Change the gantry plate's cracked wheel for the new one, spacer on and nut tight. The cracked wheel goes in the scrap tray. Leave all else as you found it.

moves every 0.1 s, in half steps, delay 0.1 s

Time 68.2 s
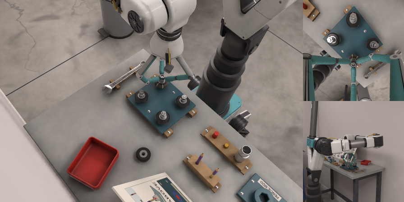C559 R516667366500600500425500566020t500484668i514508668m486508668e454590430

R504498500500650500500e499486508
R504500500500650500500
R504498500500650500500
R504498500500650500500
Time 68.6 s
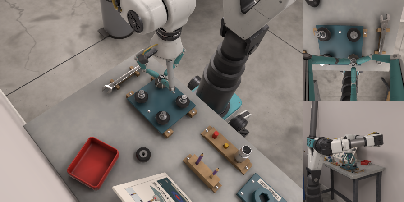C559 R516667366500600500508500600020t500484668i514508668m486508668e455587430

R502498498500650500500e502484504
R502498500500648500500
R502498500500648500500
R502498500500648500500
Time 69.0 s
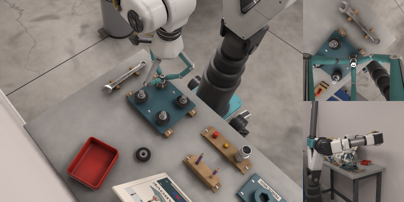C559 R516667366500600500571500570020t500484668i514508668m486508668e455585430

R502498500500650500500e502484506
R504498498502650500500
R504498498500642500500
R504498498500604500500
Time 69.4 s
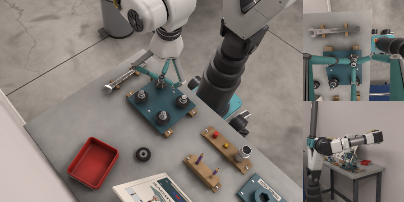C559 R516667366500600500599500488020t500484668i514508668m486508668e456582430

R502498500500560500500
R502498500
Rt500503500i497498500m502498500
Rt500505500i496497500m504497500
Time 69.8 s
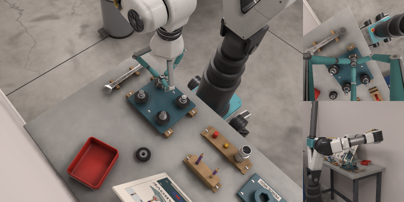C559 R516667366500600500596500470016t500486668i512507668m487507668e456581430

Rt500505500i496497500m504497500
Rt500505500i495497500m505498500
Rt500501499i499499499m501500499
Rt500503498i497498497m503499498
Rt500505496i494496495m506497496
Rt500507496i492495495m508496495
Rm507496496
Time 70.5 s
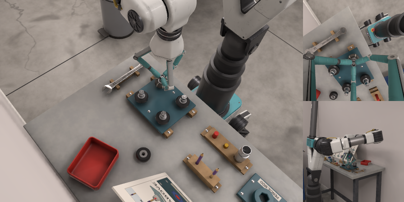C559 R516667366500600500596500471009t500489667i510506667m490505667e456582430

Rt500505497
Rt500504498i494497497m505497497
Rt500503498i495497498m504497498
hold
Ri495497497
hold
R502498500500476500500t500506497i492496496m507496496
R502498500500432500500t500507496i491495495m509496495e498508506
R502498500500390500500
R502498500500364500500
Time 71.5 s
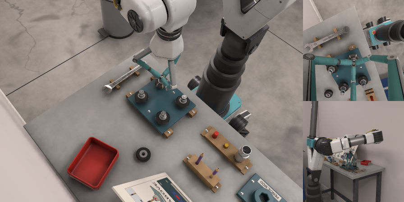C559 R516667366500600500600500507008t500490667i509506667m491505667e455582430

R504498500500354502500t500507496i491494494m509495494e496516504
R502498500500350502500t500508495i490493493m511494493
R504498500500350502500t500509495i489492493m512494493
R502496500500350500500i488492493m513494493
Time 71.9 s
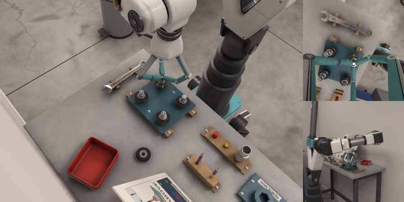C559 R516667366500600500571500571008t500490666i509506667m491505666e455585430

R502496500500350500500e495516508
R502496500500350500500
R502498500500350500500
R502498500500350500500e498514504
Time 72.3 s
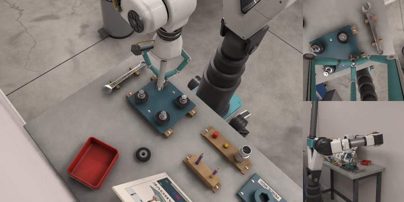C559 R516667366500600500486500599007t500490666i509505667m491505667e455588430

R502498500500348500500
R502498500500348502500
R502498500500348500500
R502498500500350500500e498512506
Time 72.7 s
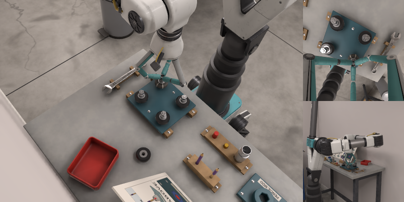C559 R516667366500600500417500556007t500490666i508505667m491505667e454590429

R502498500500350500500
R502498500500350500500
R502498500500350500500
R502498500500350500500e498512506
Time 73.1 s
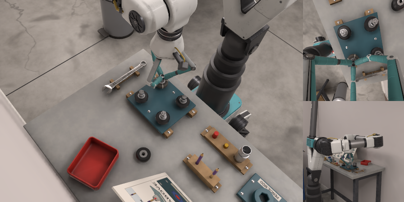C559 R516667366500600500401500488007t500490667i509505667m491505667e454592429

R502498500500350500500
R502498498500350500500
R502498498500374500500
R502496498500418500500
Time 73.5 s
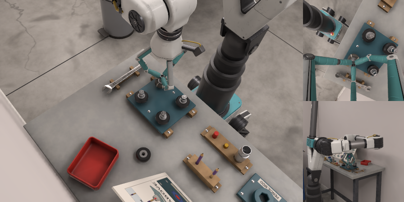C559 R516667366500600500440500420007t500490666i509505667m491505667e454594429

R502494500
Rt500508496i490494494m510495494
R502494500t500506497i492495495m508496495
R502494500
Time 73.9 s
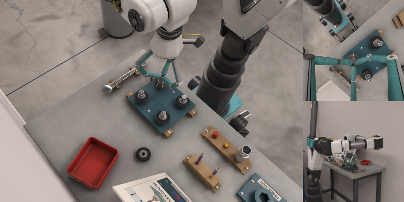C559 R516666366500600500455500411008t500490667i509505667m491505667e454594430

hold
R504496498m508495495
hold
hold
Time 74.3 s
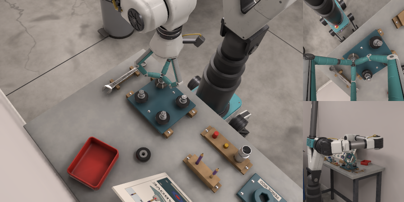C559 R516666366500600500455500411008t500490667i509505667m491505666e454594429

hold
hold
R502486500
R498474496498504502500
R485464487488520505500
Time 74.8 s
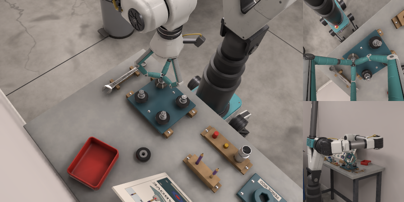C559 R516664366500600500454499411008t500490667i509505667m491505666e454593429

R472460474475540508500e493472540
R451470458459564509500e492474558
R432482441451580508500e489490559
R416492423458586501500e490504547
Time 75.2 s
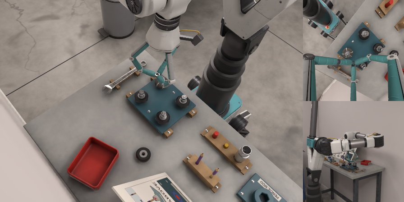C559 R508660359493598483432483429008t500490667i509505667m491505666e453589436

R406498411475586490500t500507496i491495494m509495495
R407510409497578482500i491495495
R416526415516572477500
R435558431526566476500t500506497m508495495
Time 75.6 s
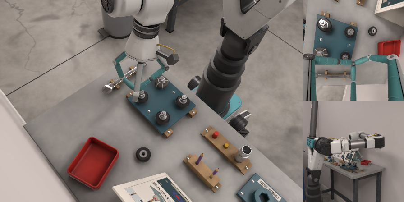C559 R492662344492598483405487472008t500490667i509505667m491505666e453592434

R454584448530564476500
R470592468527552482500t500507496m509495495
R483582481521540490500m508496495
R493554491512524495500
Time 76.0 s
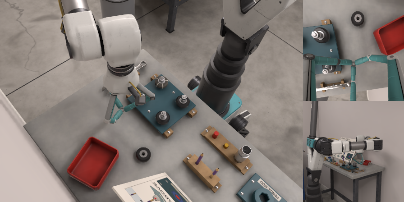C559 R487676340500600499400500499008t500490667i509505667m491505666e455599424

R498528496
hold
hold
hold
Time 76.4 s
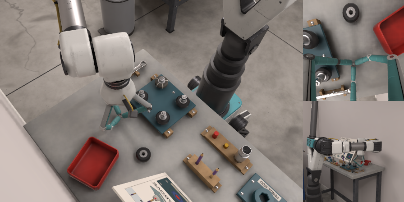C559 R487678339500600500400500502008t500490667i509505667m491505666e456601423

hold
R502504500
R502510500
R502516498
R502516498
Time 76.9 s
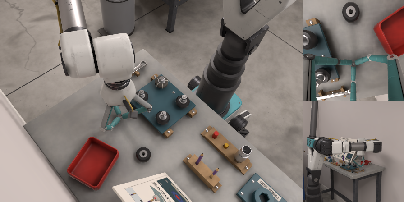C559 R486680339500600500400500502008t500490667i509505667m491505666e456602423

R504512498
Rt500505498i494496496m506496497
Rt500502499i498499499m502499499
Rt500499500i500500501m500501500
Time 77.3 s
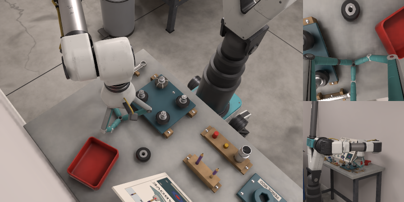C559 R487681339500600500400500502009t500490667i510506667m491505667e456603422

Rt500499500i501500500m499501500
Rt500498500i501501500m499500500
R502498500t500497499i502501499m498501499
Rt500495499i503502499m496502499
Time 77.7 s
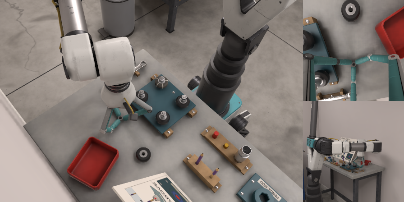C559 R487681339500600500400500502013t500487667i511507668m489506667e456603422

Rt500497500i503502500m497502500
Rt500498501
hold
hold
Rm500500501
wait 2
R502474500
